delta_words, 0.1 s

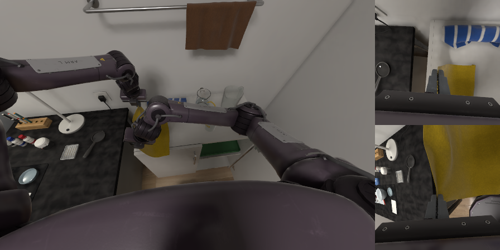R -234 517 241, -52 83 17, 85 51 11, 2. L -268 516 463, -17 95 27, 98 14 13, 2. Base. Camera 1040, 0 84 54, 100 0 0

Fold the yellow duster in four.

R left 2 down 1 near 1 tipaway 0 close 2 L left 1 down 2 tipaway 0 close 2 B500500500
